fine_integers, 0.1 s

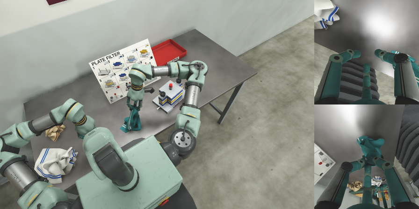R 418 -183 144, -1 28 -96, -71 67 20, 2, tips 0 -6 147, 10 5 147, -6 7 146. L 394 80 136, 0 0 -100, 88 -48 0, 38, tips 0 30 146, 22 -13 146, -22 -13 146. Base. Camera -112 -46 913, 50 -27 -82, -54 -84 -5
41837,-18292,14422,-11630,27800,3932,177,0,-612,14745,963,495,14696,-616,749,14626,39359,7993,13571,27025,16014,-3,3806,0,3049,14617,2177,-1268,14557,-2191,-1283,14558,0,0,0

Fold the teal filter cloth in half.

41942,-18466,14301,-11514,27482,4549,4524,0,2713,12194,-2788,-1677,11046,2760,-1652,11100,39629,5168,12356,28447,13355,-12,2644,0,2949,14617,2577,-1468,14657,-2591,-1483,14658,-2,13,-1
